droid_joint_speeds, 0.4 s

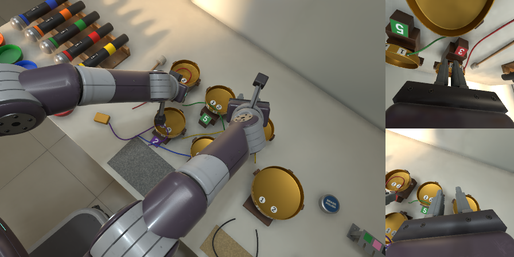R joints -2 69 -10 53 43 26 109, 785 -102 186, 70 32 -64, 56 -81 21, 30. L joints -15 64 -2 62 -38 32 64, 707 92 95, 53 20 -82, -35 94 0, 12. Torso joints 665. Camera 401 -199 749, 34 22 -91, 71 -69 10

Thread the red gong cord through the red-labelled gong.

[0.00, -0.01, 0.00, 0.01, 0.01, 0.00, -0.01, 0.68, 0.02, 0.13, -0.01, -0.13, 0.01, -0.01, -0.02, 0.87, 0.000]
